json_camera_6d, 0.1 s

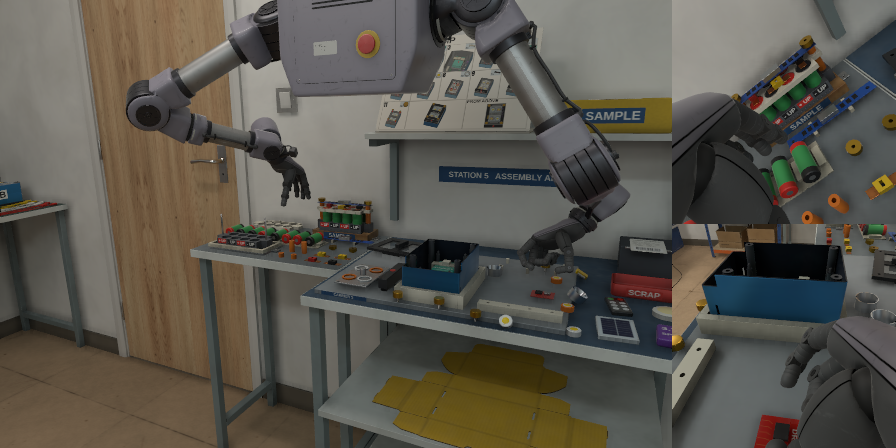R 464 110 1128, -26 93 -28, -80 -4 60, 26, tips 15 18 108, 23 74 109, 5 44 74, -11 40 66, -27 38 60. L -121 -74 1492, 3 97 23, -48 22 -85, 96, tips 15 12 123, 26 -105 124, 5 -106 125, -16 -106 122, -40 -102 103. Base. Camera 451, -3 -97 -23
{"right": {"position": [0.464, 0.110, 1.128], "rotation": [-0.545, -0.373, -0.751, -0.799, -0.042, 0.600], "gripper": 0.026, "thumb": [0.015, 0.018, 0.108], "index": [0.023, 0.074, 0.109], "middle": [0.005, 0.044, 0.074], "ring": [-0.011, 0.040, 0.066], "little": [-0.027, 0.038, 0.060]}, "left": {"position": [-0.121, -0.074, 1.492], "rotation": [0.879, 0.086, -0.470, -0.477, 0.220, -0.851], "gripper": 0.096, "thumb": [0.015, 0.012, 0.123], "index": [0.026, -0.105, 0.124], "middle": [0.005, -0.106, 0.125], "ring": [-0.016, -0.106, 0.122], "little": [-0.040, -0.102, 0.103]}, "base": [0.000, 0.000, 0.000]}

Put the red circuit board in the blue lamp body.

{"right": {"position": [0.463, 0.124, 1.130], "rotation": [-0.545, -0.369, -0.753, -0.800, -0.039, 0.599], "gripper": 0.026, "thumb": [0.015, 0.018, 0.108], "index": [0.023, 0.075, 0.109], "middle": [0.005, 0.043, 0.074], "ring": [-0.012, 0.040, 0.065], "little": [-0.027, 0.038, 0.059]}, "left": {"position": [-0.120, -0.074, 1.492], "rotation": [0.879, 0.085, -0.470, -0.476, 0.220, -0.851], "gripper": 0.096, "thumb": [0.015, 0.012, 0.123], "index": [0.026, -0.105, 0.124], "middle": [0.005, -0.106, 0.125], "ring": [-0.016, -0.106, 0.122], "little": [-0.040, -0.102, 0.103]}, "base": [0.000, 0.000, 0.000]}
